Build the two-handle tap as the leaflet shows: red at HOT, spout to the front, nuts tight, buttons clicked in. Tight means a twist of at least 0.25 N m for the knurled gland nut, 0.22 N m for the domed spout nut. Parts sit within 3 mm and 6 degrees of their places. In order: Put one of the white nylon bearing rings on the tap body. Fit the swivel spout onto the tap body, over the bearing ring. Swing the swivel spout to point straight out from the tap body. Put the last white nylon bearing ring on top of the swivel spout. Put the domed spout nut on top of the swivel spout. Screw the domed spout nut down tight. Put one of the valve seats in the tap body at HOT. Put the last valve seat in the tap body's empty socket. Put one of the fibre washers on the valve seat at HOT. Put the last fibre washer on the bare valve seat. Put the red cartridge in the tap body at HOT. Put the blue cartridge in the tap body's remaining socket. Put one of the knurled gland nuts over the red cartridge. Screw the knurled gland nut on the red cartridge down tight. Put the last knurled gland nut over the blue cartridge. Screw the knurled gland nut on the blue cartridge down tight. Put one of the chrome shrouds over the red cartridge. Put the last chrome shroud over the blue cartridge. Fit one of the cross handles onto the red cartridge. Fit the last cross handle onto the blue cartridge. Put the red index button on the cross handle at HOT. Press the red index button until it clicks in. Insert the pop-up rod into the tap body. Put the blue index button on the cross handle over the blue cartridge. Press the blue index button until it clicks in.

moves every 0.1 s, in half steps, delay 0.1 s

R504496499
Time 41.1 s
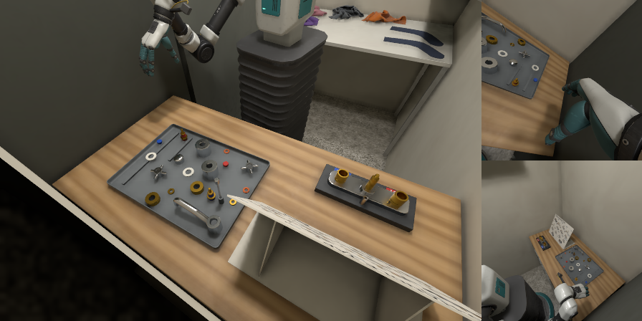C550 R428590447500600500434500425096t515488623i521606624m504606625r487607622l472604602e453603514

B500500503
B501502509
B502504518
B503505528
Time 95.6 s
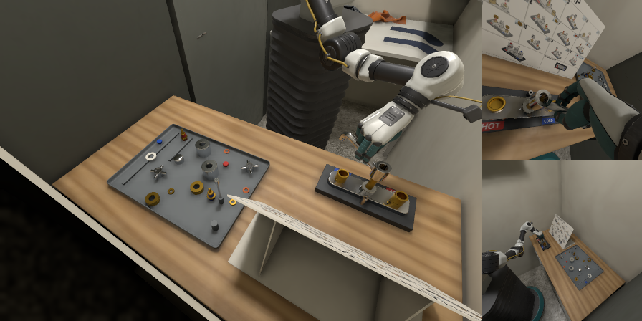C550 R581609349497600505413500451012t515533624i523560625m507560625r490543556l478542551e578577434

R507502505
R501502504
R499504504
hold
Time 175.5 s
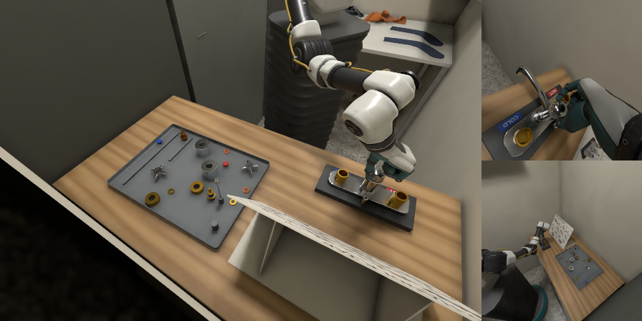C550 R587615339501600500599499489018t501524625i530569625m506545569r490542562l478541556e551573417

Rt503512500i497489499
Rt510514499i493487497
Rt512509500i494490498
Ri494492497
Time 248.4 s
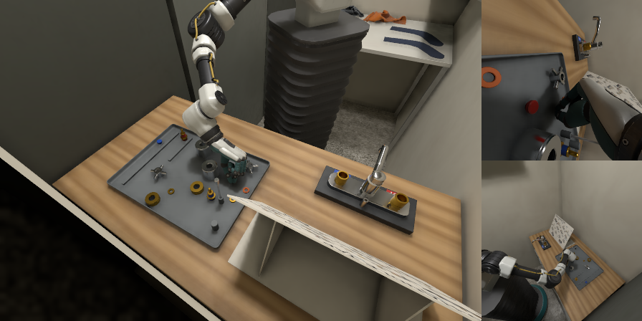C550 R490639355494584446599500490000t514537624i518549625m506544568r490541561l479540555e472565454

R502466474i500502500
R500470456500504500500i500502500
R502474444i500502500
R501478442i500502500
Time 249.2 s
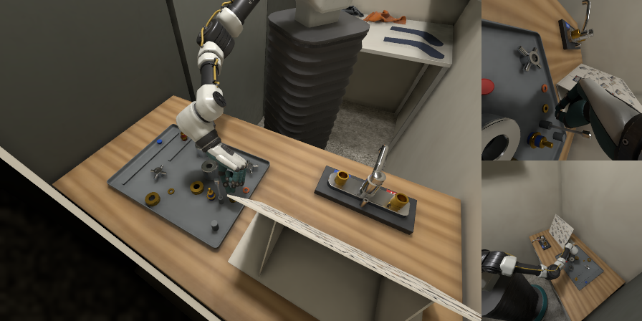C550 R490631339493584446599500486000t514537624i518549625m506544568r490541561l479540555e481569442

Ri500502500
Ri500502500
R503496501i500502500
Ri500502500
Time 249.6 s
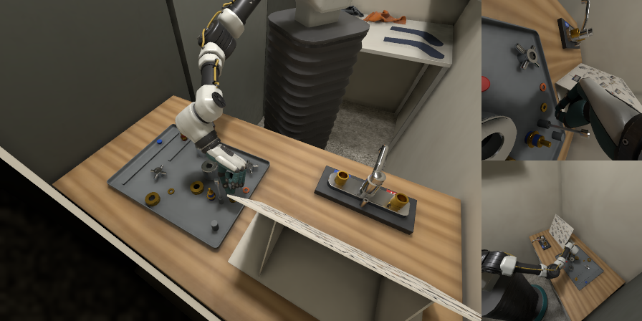C550 R490631339493584446599500486000t514537624i518549625m506544568r490541561l479540555e481569442

Ri500502500
Ri500502500
Ri500502500
R501506502t500504499i500502500
R501524502i500502500
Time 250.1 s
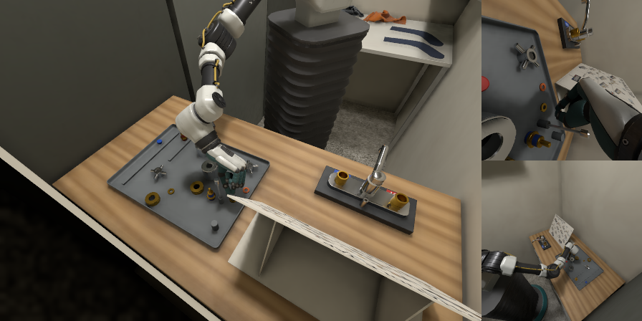C550 R490631339493584446599500486000t514537624i518549625m506544568r490541561l479540555e482569442

R501536502i500502500
R503538503501498502500i500502500
R503524501i500502500
R503512503i500502500
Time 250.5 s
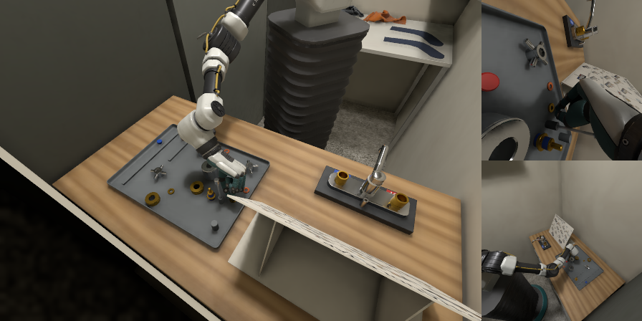C550 R489637339493584446599500487000t514538624i519549625m506544568r490541561l479540555e485572440

Ri500502500
Ri500502500
Ri500502500
Ri500502500
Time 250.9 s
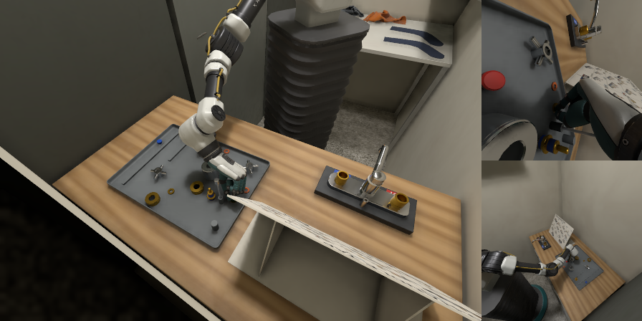C550 R489639339493584446599500487000t514538624i519549625m506544568r490541561l479540555e486573439

Ri500502500
R501498502i500502500
Ri500502500
R503498503i500501499
R503500503i500501499
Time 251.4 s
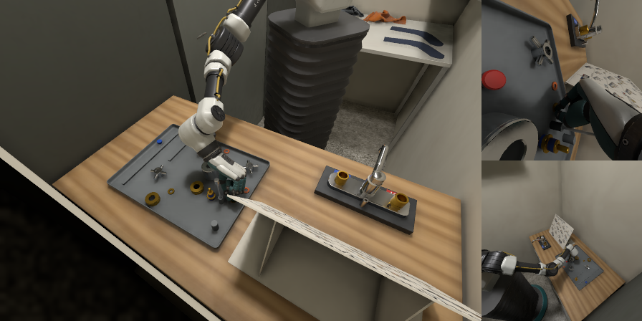C550 R489639339493584446599500487000t514537624i519548625m506544568r490541561l479540555e487573439

Rt500507498i500498498
Rt501508498i500496498
Rt501509498
hold
Ri500496498
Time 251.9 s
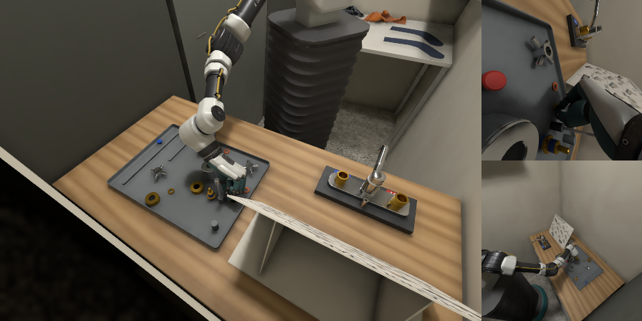C550 R489640339493584446599500487000t514538624i518547624m506544568r490541561l479540555e487573439

hold
R503498508t502510497
R501498516i501495498
R502498525t502510498
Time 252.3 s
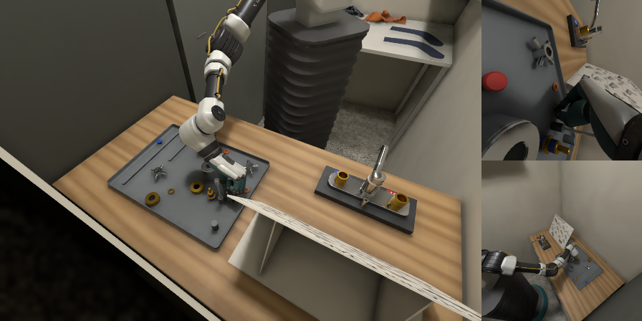C550 R490640340493584446599500487000t513538624i518547624m506544568r490541561l479540555e486573440

R501496527t502511498
R503498527
R503498527i500494498
R503498527t503512497i500493498
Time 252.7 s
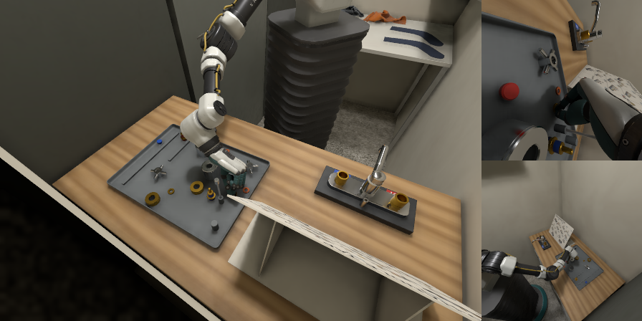C550 R489640344492584446599500487000t513539625i518547624m506544568r490541561l479540555e482572445

R503498528
R502498529
R502498529
R503498527
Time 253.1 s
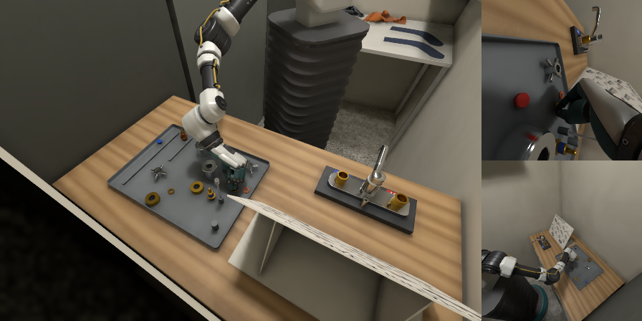C550 R490640350493584446599501487000t513541625i517551625m506544568r490541561l479540555e477569450

R502498525
R503498520
hold
hold
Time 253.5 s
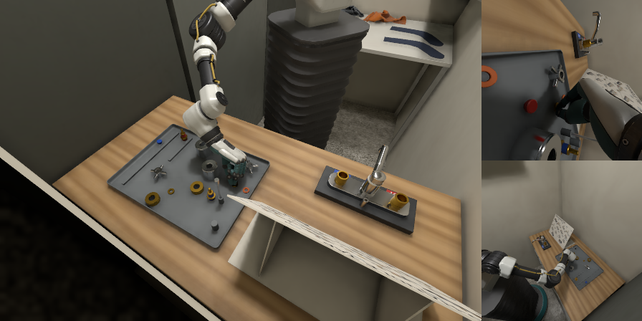C550 R490639354493584446599500487000t513541625i517551625m506544568r490541561l479540555e473566454

R503498501
Ri501493497
Ri502490496
R503492501
R503486501
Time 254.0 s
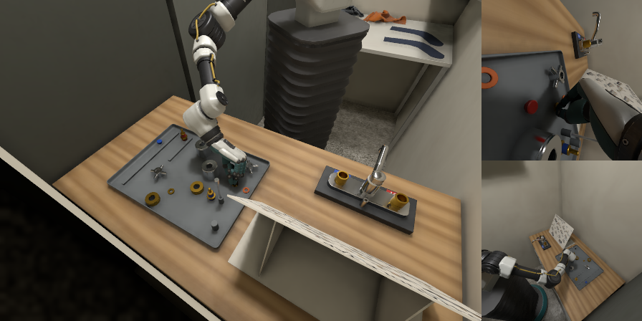C550 R490639354493584446599500487000t513541625i517551625m506544568r490541561l479540555e472566454

R503474501t503510497i501491497
R503462501t502511496i501490496m500500499r499501499l500500499
R502446499500498500500t503512496i502488496
R504436499500496500500m500500498r500501498l500500499
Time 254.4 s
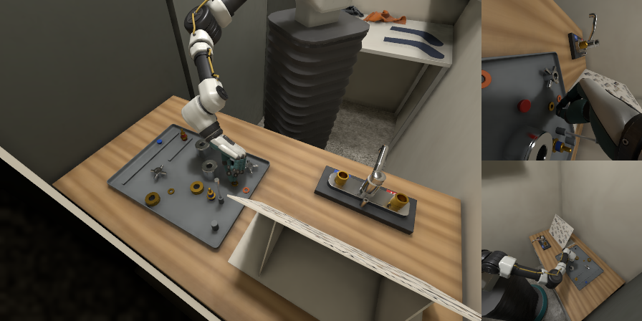C550 R490634354493584446599500487000t513542624i517551626m506544568r490541560l478541555e470562454

R504442499500494500500t503514495i502486495l500500499
R502458499t503512496i501488495m500501498
R502478499t502507498i500493498m500501498r500501498l500501498
Rt502500500i500501501m500500501r500500501l501500501
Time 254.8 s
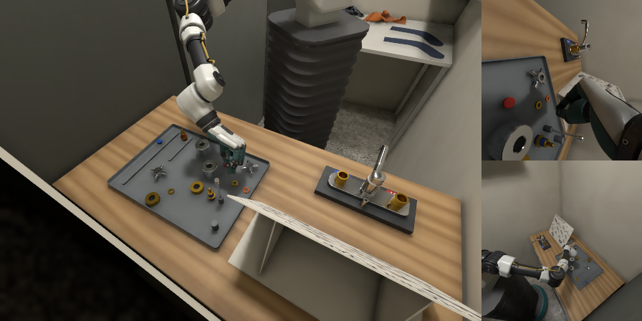C550 R490625354494584446599500490000t512541625i517550625m506544566r490542559l478541554e465551453

R503496501m500499505r500499504l501499503
Rm500499506r500498505l501498505
Rt502505498i501498499m500500505r500499504
Rm500500502
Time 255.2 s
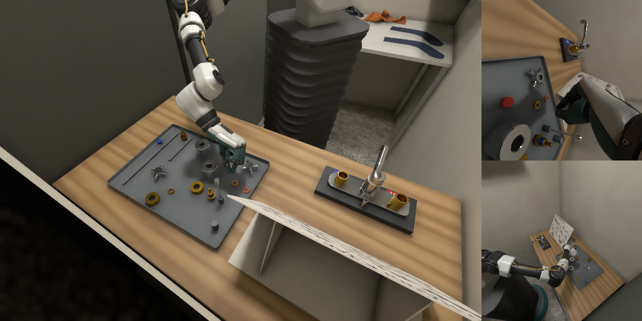C550 R490624353494584446600500490000t513540625i517551626m506543570r490541563l479539557e465549452

hold
Rt502502499i500502500m500500501
Rr500500501l500500501
Rt501503499
Rt501505499i500501500m500500501
hold
Rt501504499
Rt501503499i500502500
hold
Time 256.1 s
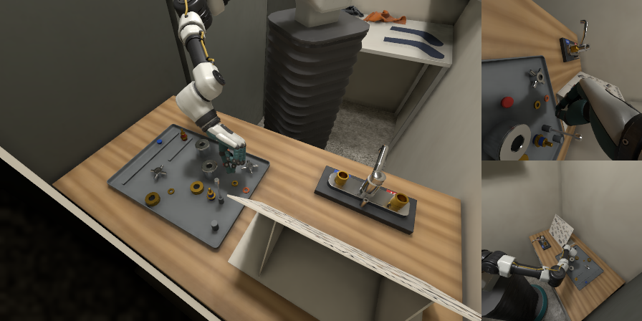C550 R490624354494584446600500490000t513539625i518549625m506543573r490541565l479539559e465550452

Rt501501499i500505501
Rt501490502i499514503
Rt499470503i497535504
Rt501459500i498547500m500500501r500500501
Rt502462497i499543496l500500501
Rt501474495
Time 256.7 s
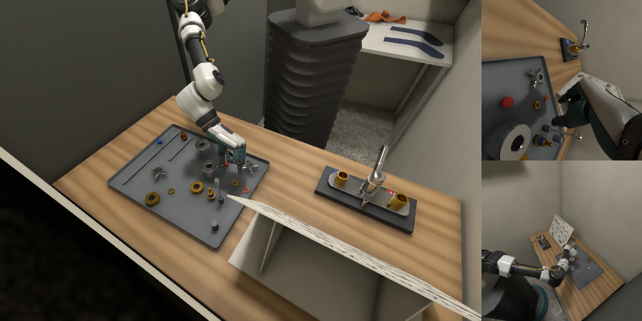C550 R490624354494584446600500490034t513512628i516579629m506543574r490541565l479539559e465550452

Ri500514496
Rt500495498
hold
R503498501500502500500t500512502i499488501
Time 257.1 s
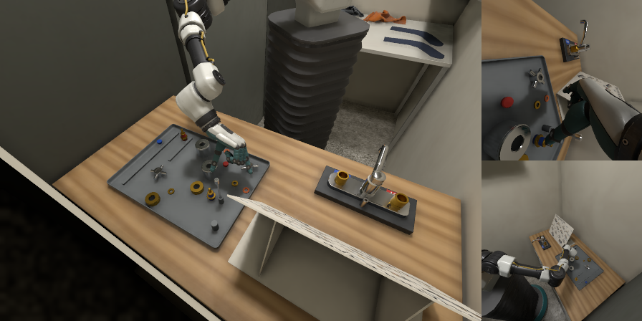C550 R490624354494584446600500490071t515487623i516603625m506543574r490541566l479539560e465550452

R504498501503506497500t500517500i499488501
R504498501507510495500t500517497i499488499
R502498499509516495500t500512491i500491490
R504500499511520494500t501512484i501489483
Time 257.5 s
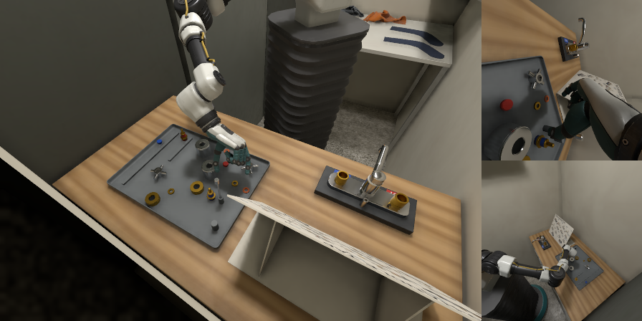C550 R490625353494586449599498485046t515506622i515589625m506543574r490541566l479539560e465550452

R504502499512522492500t501510486i501490484
R504502499512524492500t501511491i501491491
R502502499514526493500t499502499i499501501
R504502499514526493500t500505499i500496499m500500499r500500499l500500499
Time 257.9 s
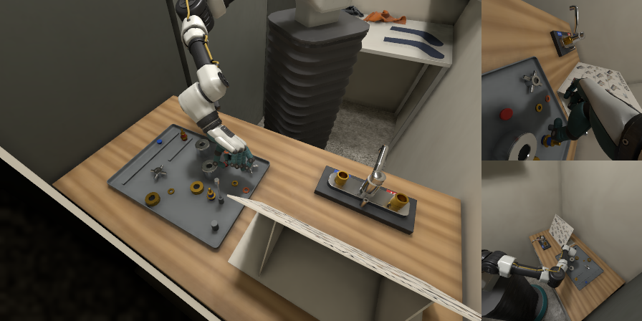C550 R490626353492590456596495472027t516517607i516576608m506543574r490541566l479539560e465552453

R504502499514526491500i501495499m500500501r500499500l501500500
R504502499514526491500t501504499i500498498m500500501
R504502499514526491500i501497500
R504502499514524491500t500500499i500497499m500500499
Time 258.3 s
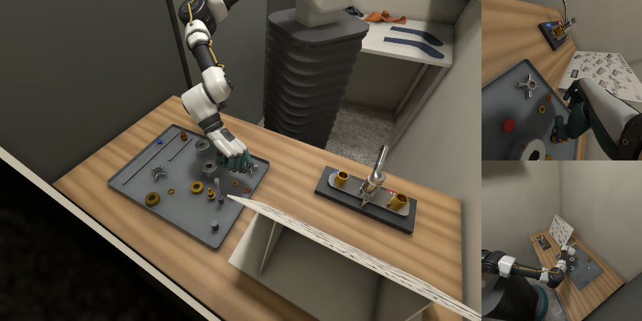C550 R490627353490594468588493454021t516522606i517572608m506543575r490540566l479539560e467556453

R502502499514524491500t500501500i500498500m500500499
R502502499514526493500t500501499i500497499l500500499
R503502497514526493500t500499500i500500501l499500500
R503502497514526491500t501500500
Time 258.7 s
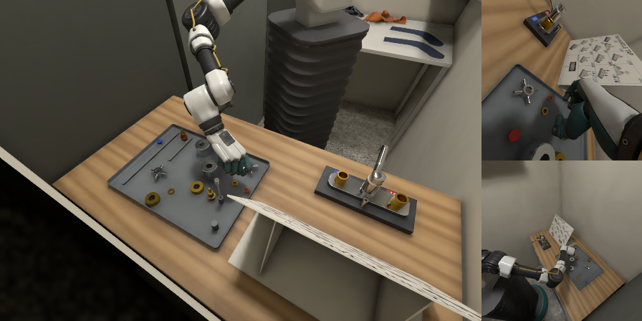C550 R490628353492597479579494438018t516523606i517570607m506543574r490540566l479539559e469560453

R502504499514526491500
R500504500514524491500i500501500l501500500
R502506499514524491500
R502508499513522494500
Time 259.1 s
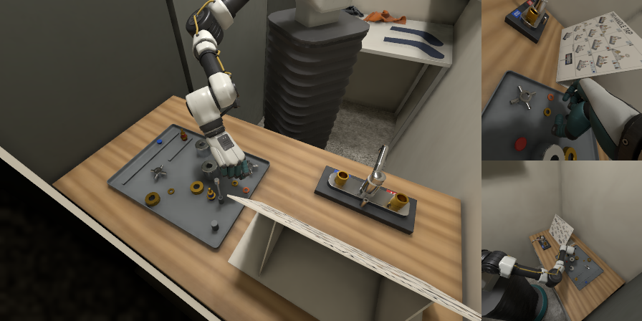C550 R490630353495599490566496425018t517523606i517570608m506543574r490540566l478539560e471564453

R502512499511520494500
R502514499507514495500
R502514499504508499500
R503512501502504499500
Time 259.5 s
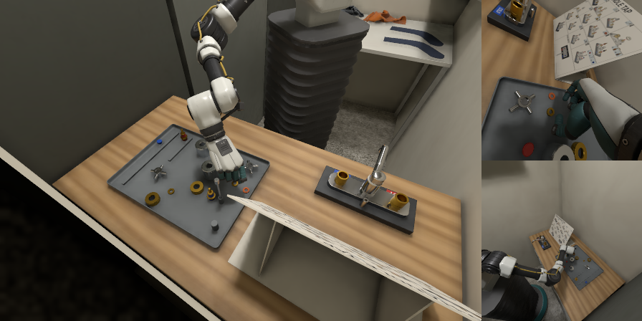C550 R490632353499600498555499416019t517523606i517571608m506543574r490540566l479539559e475568451

R503508501
R503502501500502500500
R501498502
hold
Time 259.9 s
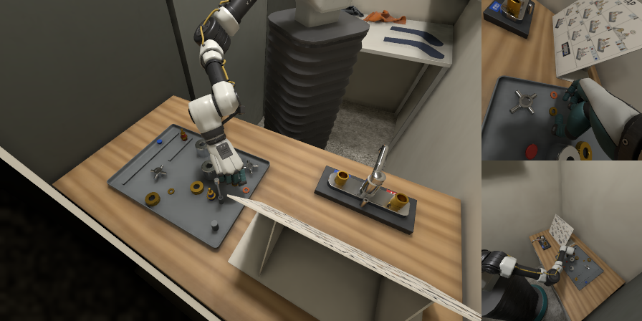C550 R491635353500600499553500415019t517523606i517571608m506543574r490540566l479539559e476570451

hold
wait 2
R503506501500504500500
R503516501500508500500
R503528501502512499500
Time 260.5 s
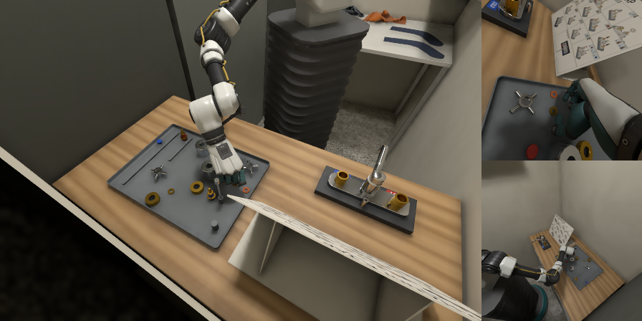C550 R490636353500600499551500414019t517523606i517571608m506543574r490540566l479539559e477570451

R503534501502512499500
R503532501
R503524501501504502500
R503512501
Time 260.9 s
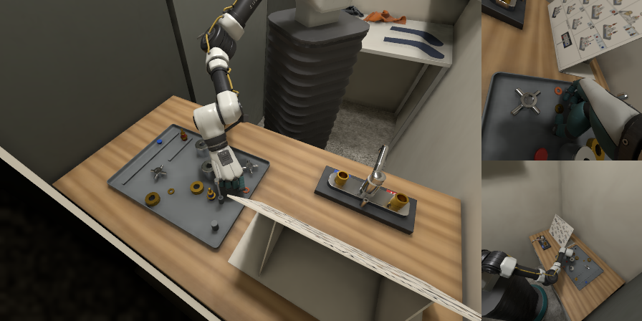C550 R491643353500600501545500411019t517523606i517571608m506543574r490540566l479539559e482576451

hold
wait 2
Rt500505501i501495500
hold
Rt500504500i500495500
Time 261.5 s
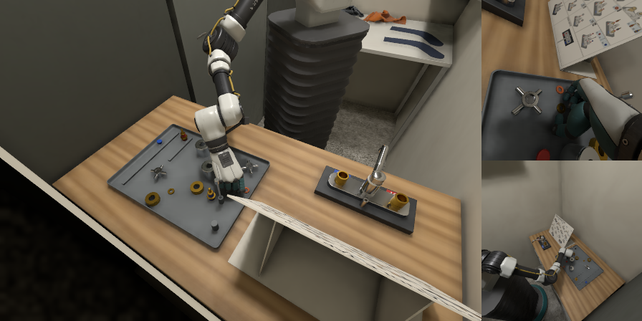C550 R490644353500600501545501411017t517524606i517570608m506543574r490540566l479539559e482576451

Ri500495500
Rt500501500i500495500
Rt500502500i501495500
Rt500503500i501495500
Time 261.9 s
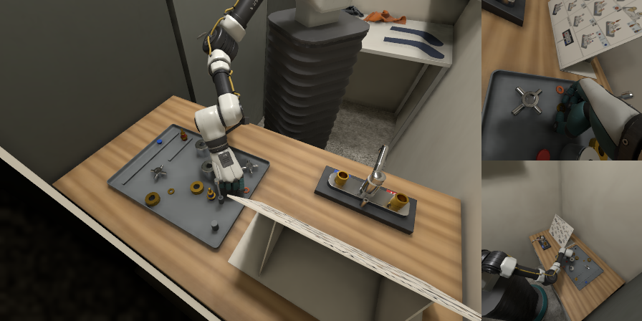C550 R490644353500600501545501411010t517529606i518563608m506543574r490540566l479539559e482576451

Rt500500499i500499500
Rt500501499i500497498
Rt500503498i500496497m500500497r500500497l500500497
R503498501
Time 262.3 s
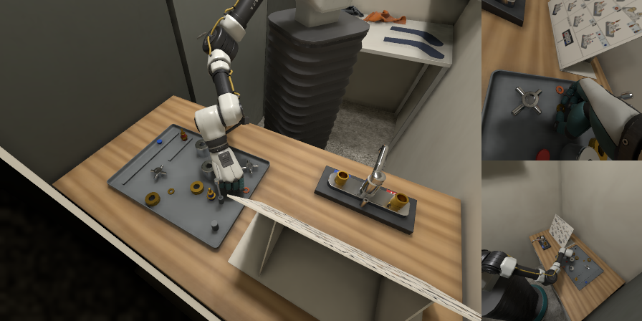C550 R490644353500600501545501411008t517529606i518561608m506543574r490540566l479539559e482576451

Rm500500497r500500497
R503500501t500501499i501496498m500500497r500500497l500500498
Rm500500497r500501498l500501498
R503498501
hold
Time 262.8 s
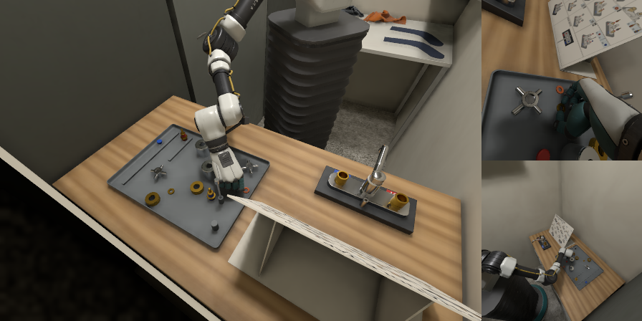C550 R490644353500600501545501411008t518530606i518562608m506543568r491540561l479540555e482576451

Rr499501499
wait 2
R503476501
R503456501
R501432502
R501422502
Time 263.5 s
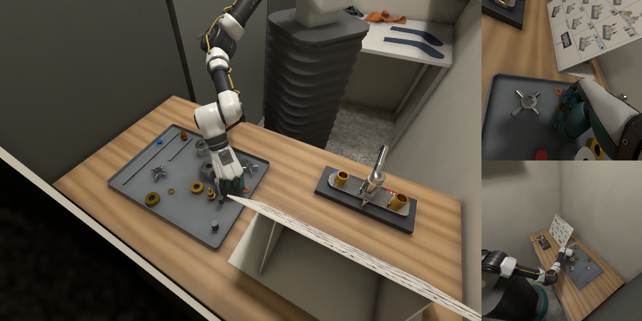C550 R491640353500600501545501411008t518530606i518562608m506543568r490541560l479540555e480574452

R503414501
R508412499
R520414497
R536418494499498498500
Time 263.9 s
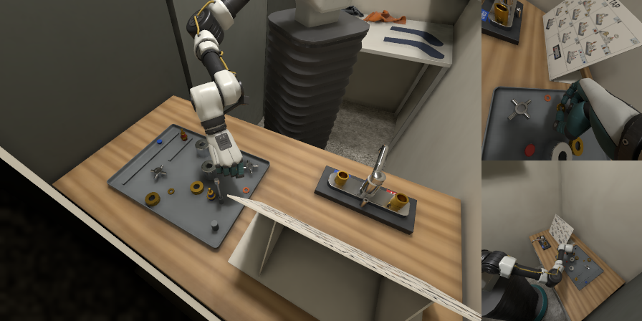C550 R491624353499600501545501411008t518530606i518562608m506543568r490541560l479540555e470562452

R562432489499496498500
R585448481500494500500
R604470477500494500500
R614486474500494500500
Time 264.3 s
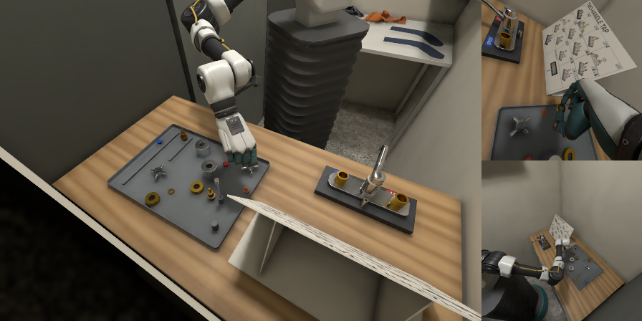C550 R502611351500600500547500412008t518530606i518562608m506543568r490541560l479540555e471560449

R618496474500494500500
R618498474500494500500
R619498476500494500500
R619496476498494501500
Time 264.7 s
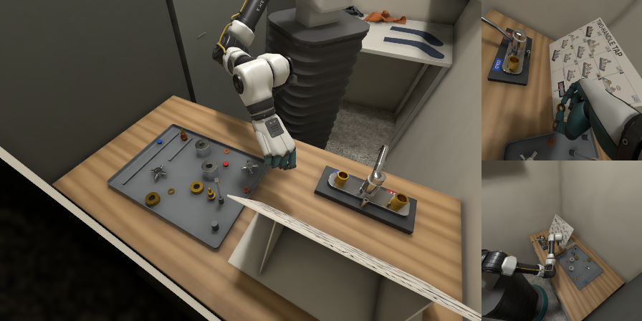C550 R528610344500600500551500414008t518530606i518562608m506543568r490541560l479540555e501584439

R616496475498492501500
R616496475500492500500
R614498475500494500500
R617498477498494501500
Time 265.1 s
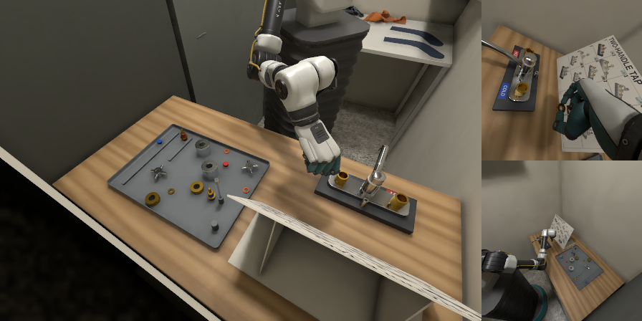C550 R548610340500600500555500417008t518530606i518562608m506543568r490541560l479540555e522588433

R617496477498494501500
R615494477498494501500
R617496477500494500500
R615498477500494500500
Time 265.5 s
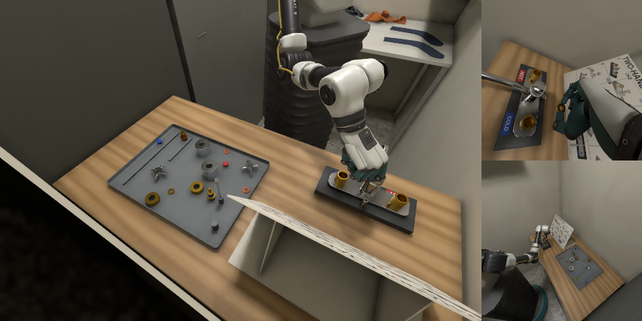C550 R575610334500600500559500419008t518530606i518562608m506543568r490541560l479540555e550583426

R612504476498494501500
R607518478498494501500
R586544485
R558566491497498499500i501495498m500501499
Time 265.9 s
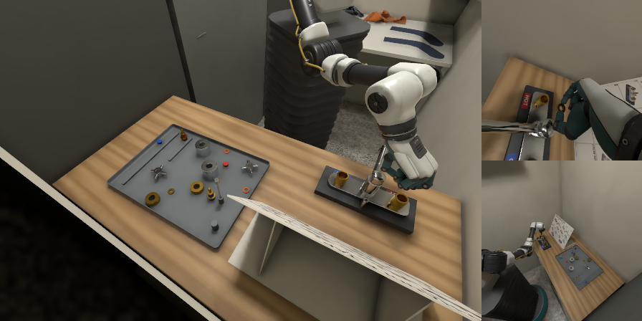C550 R597613328500600500563501422008t518530606i518562608m506543568r490541560l479540555e565574422

R528564497t500502499r500501499l500500499
R508544499t500503499i501494498m500501498r500501498l500501498
R501526502500500500500t499503499m500500498
R499514503t499502499i500496498
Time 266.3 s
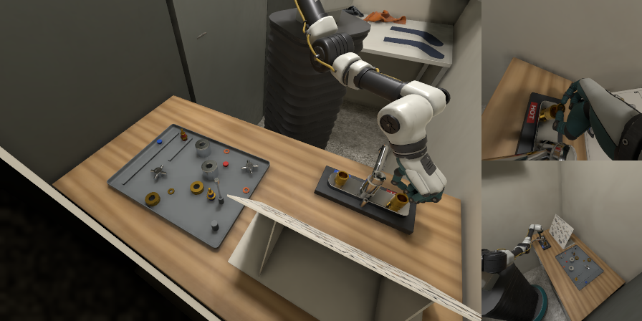C550 R603624327500600500563500422008t518530607i518561608m506545566r490542559l478541553e566572422

R501502502t499501499m500500501r500500501l501500501
hold
Rm500500502
Rr500500501l500499501
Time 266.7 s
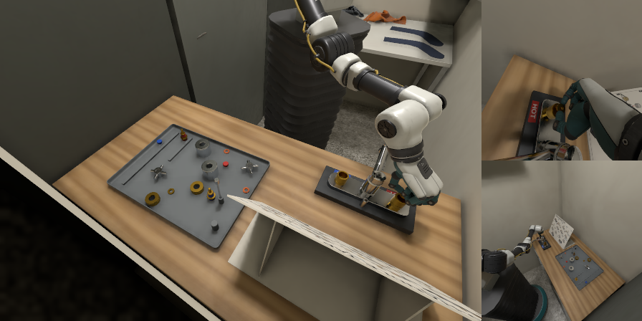C550 R603626327500600500563500423008t518530607i518561608m506544566r490542559l479541554e567572422

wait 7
R499496504
hold
hold
hold
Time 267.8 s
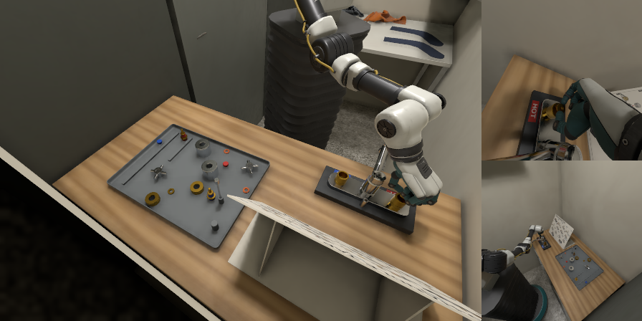C550 R602625327500600500563500422008t518530607i518561608m506544567r490542560l478540555e566573422

R501500502
R501502502
R501504502
R501504502
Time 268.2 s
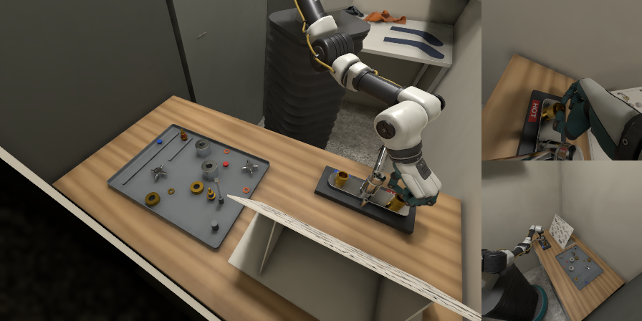C550 R602627327500600500563500422008t518530607i518561608m506544567r490542560l478540555e566572422

R499506503
R499506503
R501504504
hold
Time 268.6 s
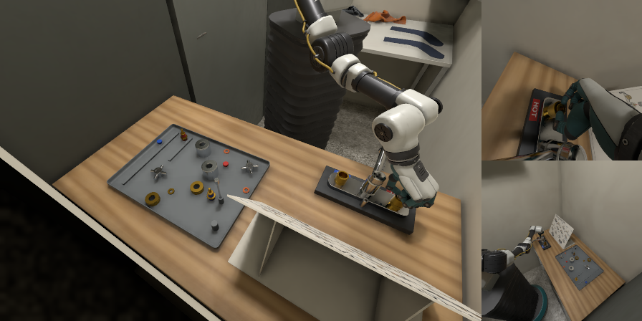C550 R602628327500600500563500422008t518530607i518561608m506544567r490542560l478540555e566572421

hold
hold
Ri501499499
Rt501500500i500499500
Rt500498500i500502500
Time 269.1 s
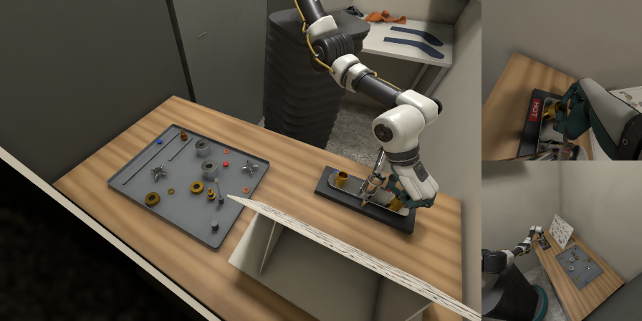C550 R602628327500600500563500422008t517530607i518561608m506544567r490542560l478540555e566572421

Rt500495501i499504500
Rt499494500i499508500m500500502r500499501l500500501
Rt499496500m500499504r500500502l500500502
Rt499498499m500499505r500500503
